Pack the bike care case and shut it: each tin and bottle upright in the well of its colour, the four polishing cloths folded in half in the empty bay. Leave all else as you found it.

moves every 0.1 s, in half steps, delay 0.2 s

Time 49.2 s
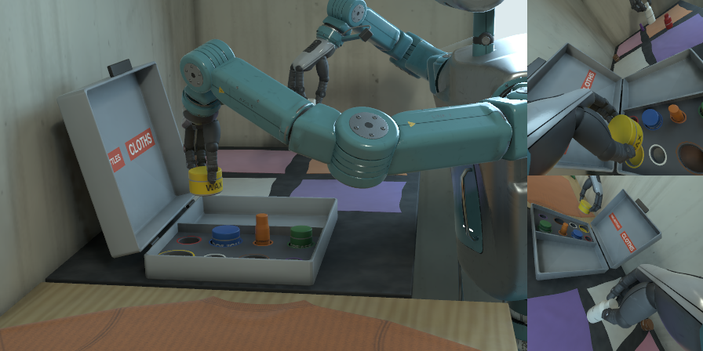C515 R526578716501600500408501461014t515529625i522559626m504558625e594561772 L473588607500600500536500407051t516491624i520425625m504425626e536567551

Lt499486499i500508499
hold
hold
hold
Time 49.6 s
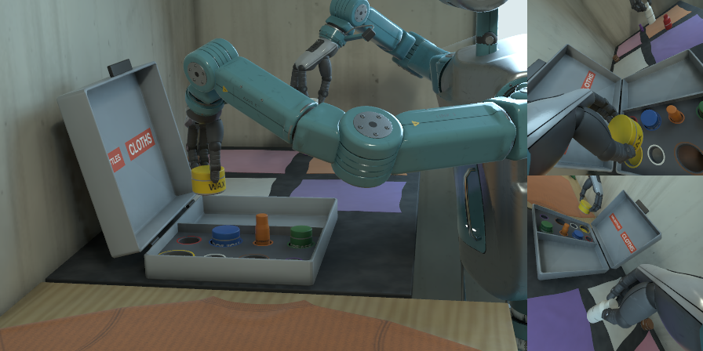C515 R527578715500600500408501461014t515529625i522559626m504558625e594561772 L474588606500600500536500407051t516491624i521425625m504425626e536567550

hold
R500508500e497508499 L500508500e496520506
R497524499e494524500 L498526501e488552513
R496540500499500498500e494536500 L496544501499500498500e483576516
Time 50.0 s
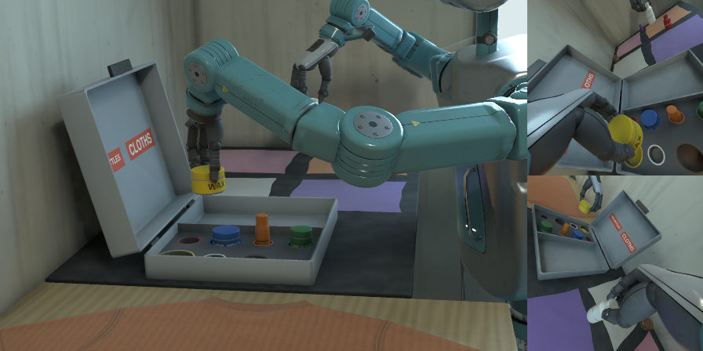C515 R526578715500600500408500461014t515529625i522559626m504558625e594562772 L474588606500600500536500407051t515491624i521424625m504425626e536569551

R496548501e501538502 L496550501e481582512
R501544502e509532501 L500544500e482578509
R504534500e509524501 L504532499e483568507
R504518499 L504514500e488546509
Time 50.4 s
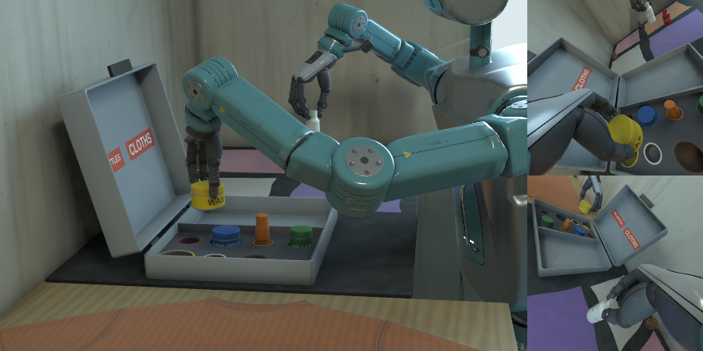C515 R526587715501600500408501461014t515529625i522559626m504558625e594569772 L473597607501600500536500407051t515491624i521424625m504425626e532586553

R504504499501500502500e513494499 L503500501501500502500e495520509
hold
hold
hold
